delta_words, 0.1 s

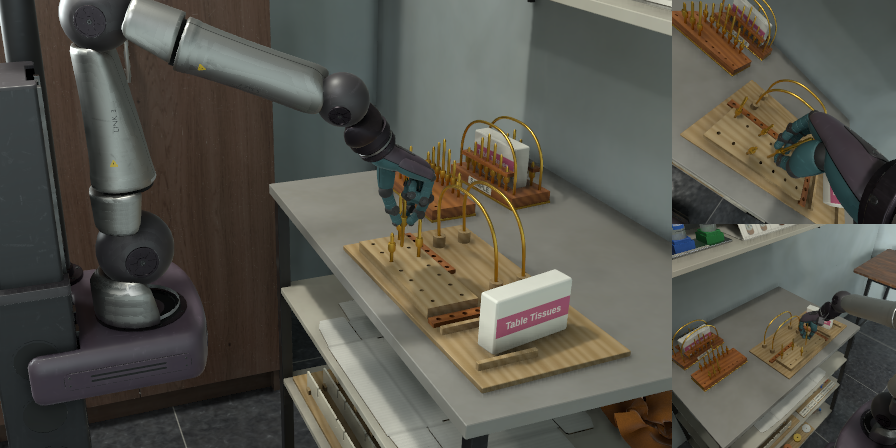R 104 547 1262, 0 100 0, 89 0 45, 4, tips 15 39 124, 24 57 125, 6 58 125, -10 42 56, -22 42 51. Base. Camera 668, 0 41 91, 100 0 0

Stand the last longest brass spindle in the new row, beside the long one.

R right 6 up 48 away 45 cw 2 close 4t501509497i499495498m500495498r500500500l500500500
